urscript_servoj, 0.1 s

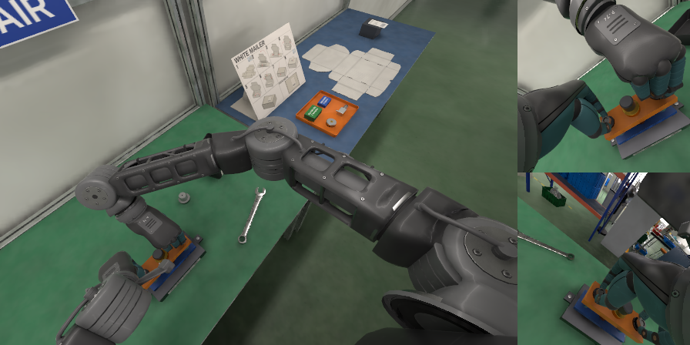R joints 80 13 -91 66 111 -108 -130, 485 -54 120, -1 1 -100, -100 -10 1, 4, tips 17 33 124, 16 60 125, 7 45 63, -10 43 56. L joints 66 36 -84 119 32 -87 82, 485 55 120, 1 0 -100, -100 -1 -1, 4, tips 14 -33 124, 16 -59 125, 7 -45 63, -10 -43 56. Torso joints 399. Base. Camera 204 -55 701, 35 -43 -83, -78 -63 0
servoj([1.3890, 0.2283, -1.5924, 1.1489, 1.9338, -1.8770, -2.2657]) # right
rq_move(244) # right
set_thumb([0.017, 0.033, 0.124]) # right
set_index([0.016, 0.060, 0.125]) # right
set_middle([0.007, 0.045, 0.063]) # right
set_ring([-0.010, 0.043, 0.056]) # right
servoj([1.1529, 0.6206, -1.4587, 2.0694, 0.5641, -1.5216, 1.4312]) # left
rq_move(243) # left
set_thumb([0.014, -0.033, 0.124]) # left
set_index([0.016, -0.059, 0.125]) # left
set_middle([0.007, -0.045, 0.063]) # left
set_ring([-0.010, -0.043, 0.056]) # left
set_torso([0.399])
set_base([0.000, 0.000, 0.0000])

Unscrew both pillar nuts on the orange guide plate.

servoj([1.3834, 0.2419, -1.5833, 1.1596, 1.9425, -1.8615, -2.2272]) # right
rq_move(255) # right
set_thumb([0.017, 0.037, 0.123]) # right
set_index([0.016, 0.057, 0.124]) # right
servoj([1.1580, 0.6281, -1.4598, 2.0677, 0.5782, -1.4941, 1.3877]) # left
rq_move(255) # left
set_thumb([0.015, -0.037, 0.123]) # left
set_index([0.016, -0.056, 0.124]) # left
